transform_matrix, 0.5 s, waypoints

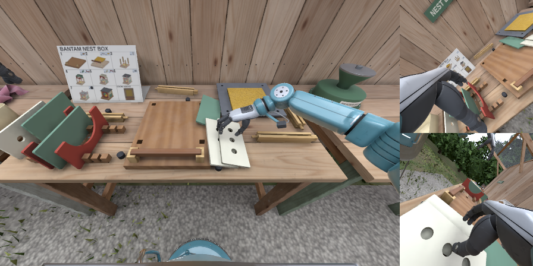R 533 -121 78, 0 28 -96, 1 96 28, 57, tips 15 11 124, 24 83 125, 6 83 125. L 372 399 358, 0 0 -100, -100 0 0, 96, tips 15 12 123, 23 -106 124, 6 -106 125. Base. Head 0 48. Camera 154 0 493, 67 0 -74, 0 -100 0
right matrix: -1.000 0.007 -0.004 0.533 0.006 0.961 0.277 -0.121 0.006 0.277 -0.961 0.078; gripper: 0.057; thumb: 0.015 0.011 0.124; index: 0.024 0.083 0.125; middle: 0.006 0.083 0.125
left matrix: 0.000 -1.000 0.000 0.372 -1.000 0.000 0.000 0.399 0.000 0.000 -1.000 0.358; gripper: 0.096; thumb: 0.015 0.012 0.123; index: 0.023 -0.106 0.124; middle: 0.006 -0.106 0.125
base: 0.000 0.000 0.000
head: 0.001 0.838

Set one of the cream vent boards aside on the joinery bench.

right matrix: -1.000 0.013 0.007 0.534 0.015 0.961 0.277 -0.109 -0.003 0.277 -0.961 0.039; thumb: 0.015 0.010 0.124; middle: 0.006 0.084 0.125
left matrix: 0.000 -1.000 0.000 0.373 -1.000 0.000 0.000 0.399 0.000 0.000 -1.000 0.358
